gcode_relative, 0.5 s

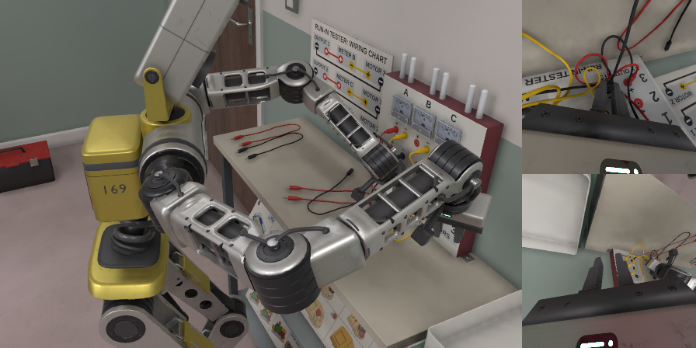R 521 -300 234, 29 37 -88, -79 61 0, 23. L 584 94 74, 43 56 -71, -25 83 50, 10. Base. Camera 111 -972 798, 10 85 -52, 99 -13 -1

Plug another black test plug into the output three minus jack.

T2 G91 G1 X0.1 Y0.7 Z-0.2 A0.1 B0.0 C0.1 S23.1
